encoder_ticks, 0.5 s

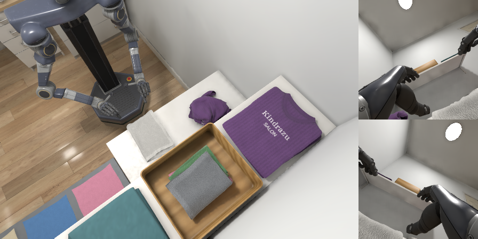R joints 70 29 -130 74 -124 -72 151, 489 -87 74, 96 26 -8, 8 1 100, 79, tips 15 0 125, 22 94 126, 4 94 125, -13 94 122, -28 96 107. L joints -65 -14 38 75 19 58 -9, 490 101 71, 96 -26 -9, -10 1 -100, 80, tips 15 1 124, 21 -94 126, 4 -94 125, -13 -94 122, -27 -93 108. Torso joints 519. Base. Camera 1131 -84 1286, -30 21 -93, 58 81 0
2847,2374,569,2895,635,1224,3764,79,15,0,125,22,94,126,4,94,125,-13,94,122,-28,96,107,1303,1883,2481,2902,2265,2713,1950,80,15,1,124,21,-94,126,4,-94,125,-13,-94,122,-27,-93,108,519,0,0,2048

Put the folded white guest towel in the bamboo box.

2855,2380,565,2912,638,1233,3756,79,15,0,125,21,93,126,4,94,125,-12,94,122,-28,96,107,1311,1877,2474,2920,2270,2701,1946,80,15,0,125,21,-93,126,4,-94,125,-13,-94,122,-28,-95,107,467,0,0,2048
